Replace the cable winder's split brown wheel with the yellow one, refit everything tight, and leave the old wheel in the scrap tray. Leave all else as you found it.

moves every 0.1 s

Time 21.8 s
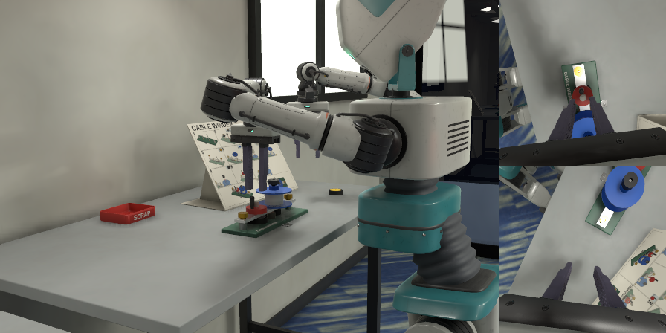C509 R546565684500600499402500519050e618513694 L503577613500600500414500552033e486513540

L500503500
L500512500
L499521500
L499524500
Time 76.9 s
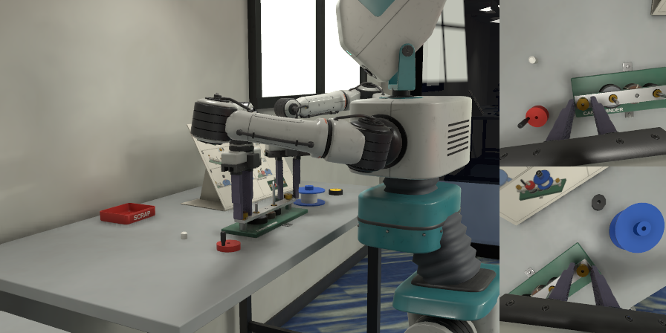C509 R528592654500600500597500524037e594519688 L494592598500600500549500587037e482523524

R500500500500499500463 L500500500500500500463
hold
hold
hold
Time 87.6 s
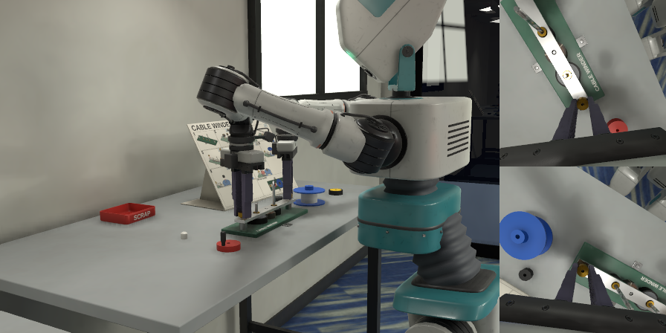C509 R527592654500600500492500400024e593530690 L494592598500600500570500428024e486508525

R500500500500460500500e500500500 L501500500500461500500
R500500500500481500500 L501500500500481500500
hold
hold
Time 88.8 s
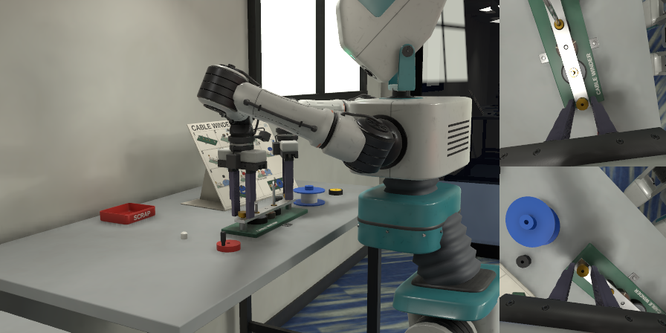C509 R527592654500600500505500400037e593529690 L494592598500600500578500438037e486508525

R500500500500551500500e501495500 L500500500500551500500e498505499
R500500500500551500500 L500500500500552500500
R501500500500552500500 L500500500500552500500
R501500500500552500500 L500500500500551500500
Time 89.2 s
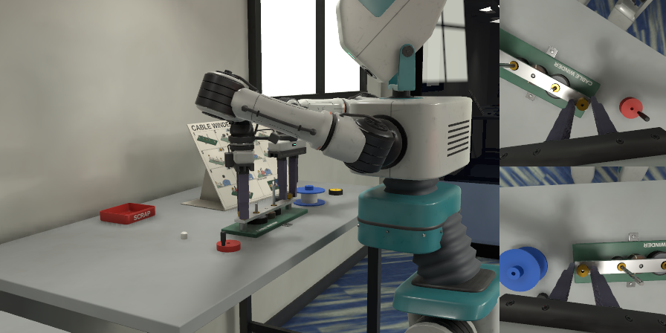C509 R528592654500600500426500432037e593528690 L494591598500600500502500400037e485511525

R500500500500551500500 L500500500500551500500
R500500500500551501500e501495500 L500500501500551500500e498505499
R500500500500551501500 L500500500500551500500
R500500500500551500500 L500500500500551500500
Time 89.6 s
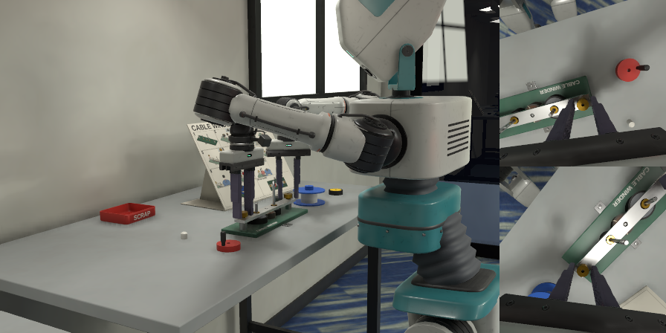C509 R528591654500600500400500504037e594526690 L494591598499600500431499428037e484514525

R500500500499552500500 L500501500500551500500
R499500500500552500500 L499500500500551500500e499504499
R500500500500551500500e501492499 L500500500500552500500
R500500499500551500500 L500500500500552500500
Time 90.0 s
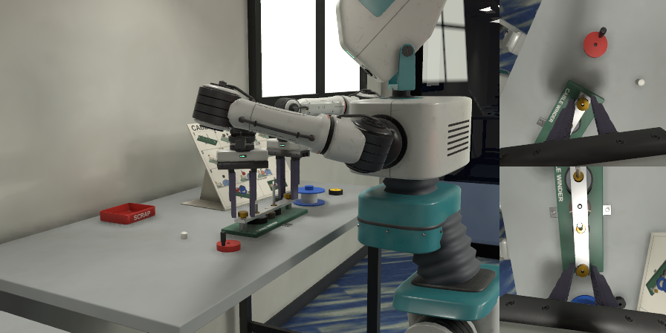C509 R527592654500600500432500574037e594524689 L494591598499600500400499498037e483517524

R500500500500551500500 L500500500500551499500
R500500500500551500500 L500500500500551499500
R500500500500552500500 L500500500500551500500e499504500
R500500500500552500500 L500500500500551500500
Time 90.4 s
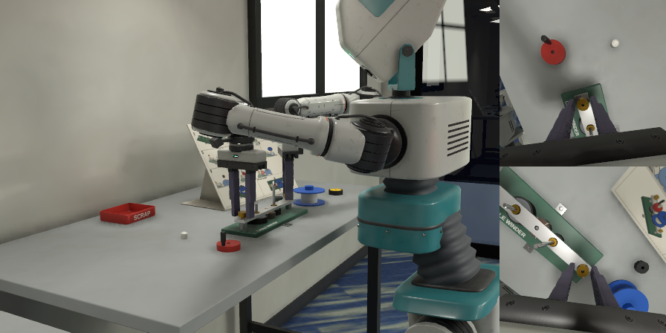C509 R528592654500600500505500600037e594522689 L494591598500600500428500569037e482520524

R500500500500551500500 L500500500500552500500
R500500500500551500500 L500501500500552500500
R500500500500551500500 L500500500500551500500e500501501
R500500500500551500500e502492499 L500500500500551500500
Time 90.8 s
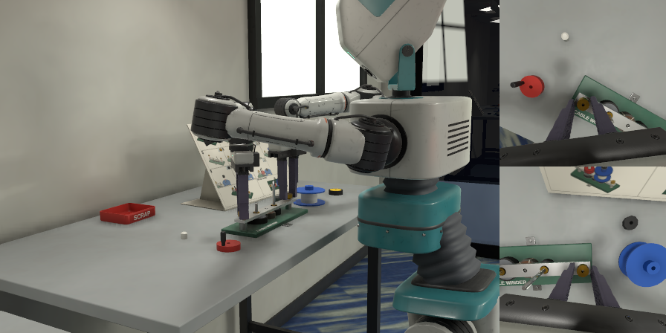C509 R528592654500600500574500568037e594521689 L494592598500600500498500600037e482522524

R500500500501548500500 L500499500500548500500
R500500500501530500500 L500500500500530500500
R500500500500510500500
hold
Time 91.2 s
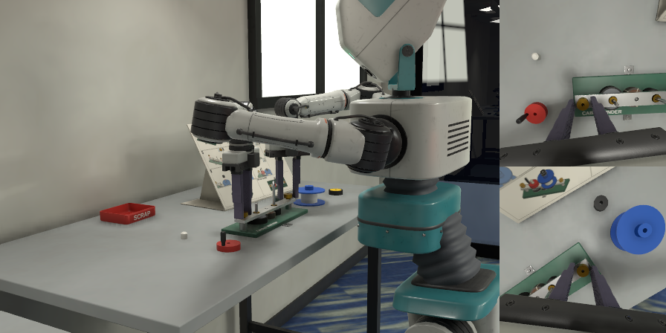C509 R528592654500600500596500527037e594519688 L494591598500600500543500590037e482523524

R500500500500500500463 L500500500500500500463
hold
hold
hold
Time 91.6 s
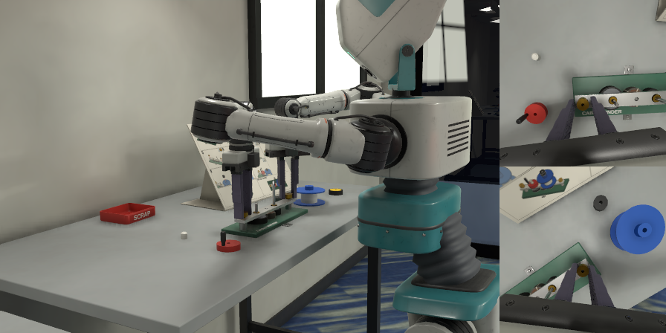C509 R528592654500600500596500527024e594519688 L494591598500600500543500590037e482523524

hold
hold
R500500500500496500500 L500500500500496500500
R500500500500478500500 L500500500500478500500
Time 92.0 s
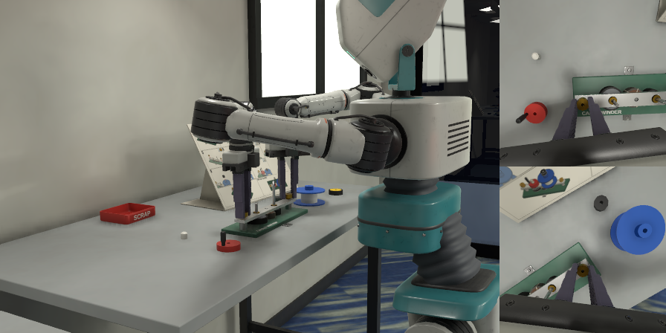C509 R528592654500600500595500530024e594519688 L494591598500600500541500591024e482523524

R500500500500459500500 L500500500500459500500
R500500500500450500500 L500500500500451500500
R500500500500449500500 L500500499500450500500e501495499
R500500500500449500500 L500500499500450500500
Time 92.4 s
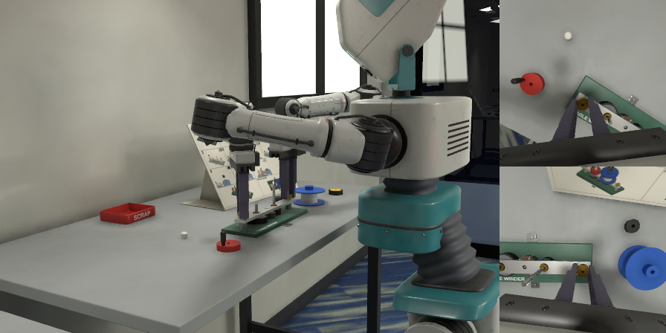C509 R528592654500600500554500584024e594521689 L494591598500600501474500597024e482521524

R500500500500449500500 L500500499500450500500
R500500500500449500500 L500500500500449500500e502492501
R500500500500449500500e499503500 L500500500500449500500
R500500500500448500500 L500500499500450500500
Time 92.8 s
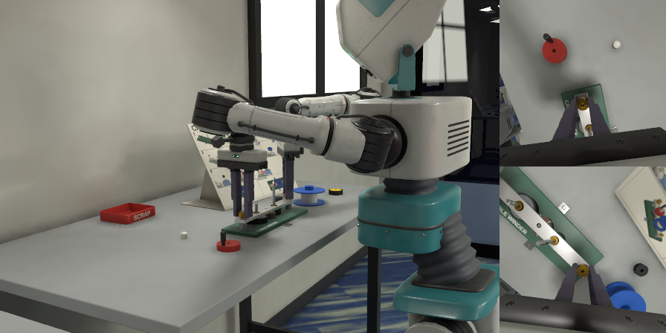C509 R528592654500600500489500599024e594524689 L494591598500600500419500559024e483518524

R500500500500448500500 L500500499500450500500
R500500500500449500500 L500500499500449500500
R500500500500449500500 L500500499500449500500
R500500500500449500500e499501500 L500500499500450500500e502493500
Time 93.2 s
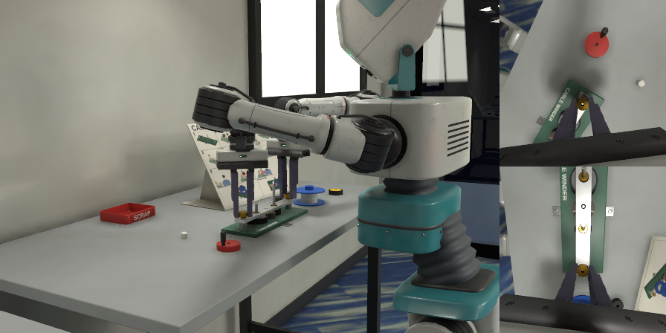C509 R528592654500600500416500555024e594526690 L494591598500600500403500476024e483517524

R500500500500449500500 L500500499500450500500
R500500500500449500500 L500500499500449500500
R500500500500449500500 L500500499500449500500e503491501
R500500500500448500500 L500500499500450500500
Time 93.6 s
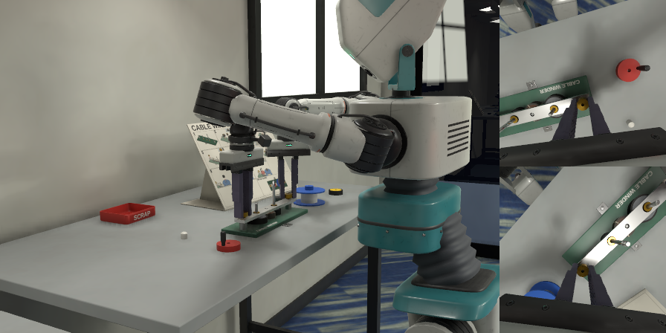C509 R528592654500600500401500490024e594527690 L494591598499600500439500421024e484513524

R500500500500448500500 L500500499500450500500
R500500500500449500500 L500500499500449500500
R500500500500449500500e500500500 L500500499500449500500
R500500500500449500500 L500500499500449500500
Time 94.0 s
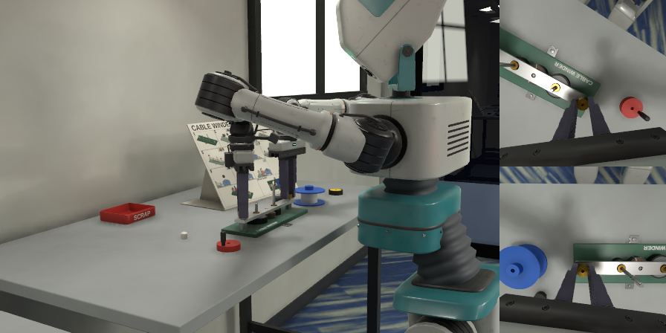C509 R527591654500600500437500422024e593528690 L494591598499600500512500401024e485511525

R500500500500449500500 L500500499500450500500e503491501
R500500500500449500500 L500500499500450500500
R501499500500452500500 L500500499500453500500
R500497500500470500500 L500498500500471500500
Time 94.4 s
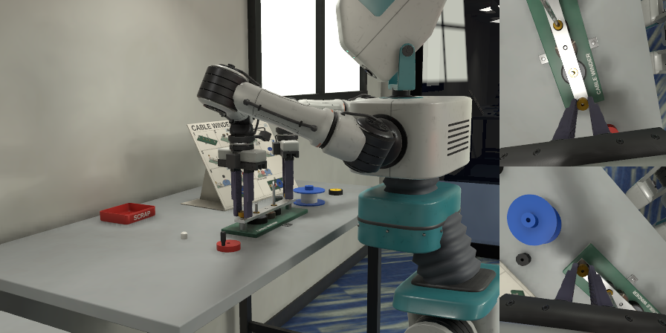C509 R528591654500600500518500402024e593529690 L494591598500600500582500443024e486507525

R500496500 L500496500500490500500
L500496500
R500498500500500501500
R500499500
